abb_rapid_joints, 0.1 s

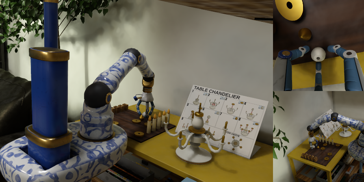R joints -16 60 2 61 -3 58 -28, 637 182 32, 0 -1 -100, 69 73 0, 57, tips 0 -37 146, 32 18 147, -32 19 146. Torso joints 508. Base. Camera -631 -772 582, 75 62 -25, 65 -76 7
MoveAbsJ [-16.4,60.5,2.3,61.4,-2.7,58.2,-27.5], vmax, fine, tool0;
g_MoveTo 57.3;
Set_thumb [0.0,-36.5,146.0];
Set_index [31.9,18.1,146.5];
Set_middle [-31.7,18.6,146.4];
Set_torso [508.5];
Set_base [0.0,0.0,0.0];

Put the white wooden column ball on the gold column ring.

MoveAbsJ [-16.5,60.5,2.3,61.4,-2.7,58.1,-27.5], vmax, fine, tool0;
g_MoveTo 55.3;
Set_thumb [0.0,-34.6,146.0];
Set_index [29.9,17.2,146.5];
Set_middle [-29.7,17.6,146.3];
Set_base [-0.1,0.2,0.0];
